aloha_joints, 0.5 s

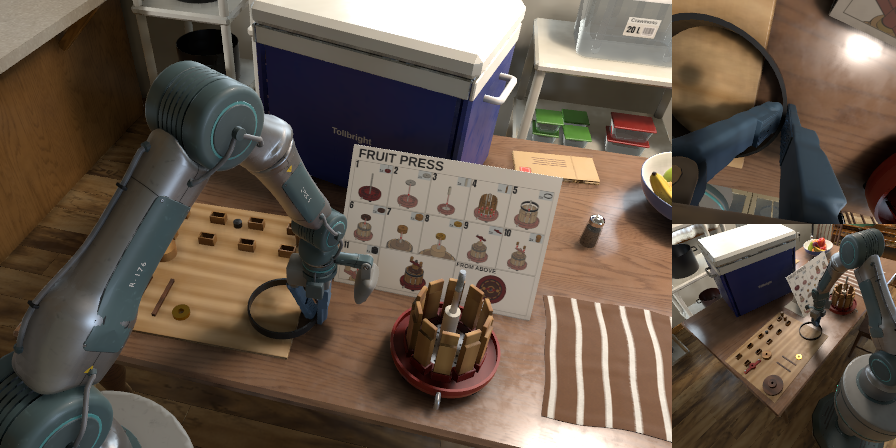R joints 36 42 111 0 27 151, 445 -298 779, 0 0 -100, -13 -99 0, 4. Torso joints 143. Base. Camera -299 -365 1706, 74 4 -67, 7 -100 2
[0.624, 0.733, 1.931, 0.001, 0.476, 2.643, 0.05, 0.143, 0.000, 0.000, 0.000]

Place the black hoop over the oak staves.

[0.645, 0.631, 1.923, 0.004, 0.586, 2.619, 0.00, 0.143, 0.000, 0.000, 0.000]
